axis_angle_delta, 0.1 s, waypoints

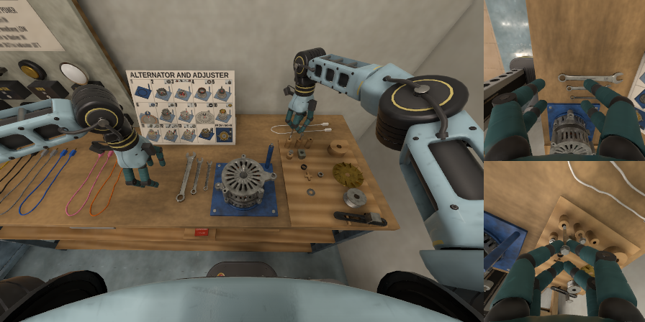R 602 -211 133, -14 -9 -99, 51 -86 1, 2, tips 19 -8 130, 19 10 130, -19 4 131, -19 -8 130. L 379 260 164, 0 0 -100, 100 0 0, 55, tips 19 35 132, 19 -36 131, -19 -35 131, -19 35 131. Base. Head 0 54. Camera 127 1 577, 58 0 -82, 0 -100 0

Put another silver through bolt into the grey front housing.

right position: 0.0 0.1 3.1; rotation: 0.32 0.92 0.22 0.2; gripper: 0.0; thumb: 0.0 0.4 -0.1; index: 0.0 -0.7 -0.3; middle: 0.0 -0.6 -0.3; ring: 0.0 0.6 -0.3
left position: 0.0 0.0 0.0; rotation: -0.78 0.62 0.12 0.4; gripper: 5.5; thumb: 0.0 0.1 0.0; index: 0.0 0.0 0.0; middle: 0.0 0.1 0.0; ring: 0.0 0.0 0.0
base: 0.0 0.0 0.0
head: -0.1 0.0
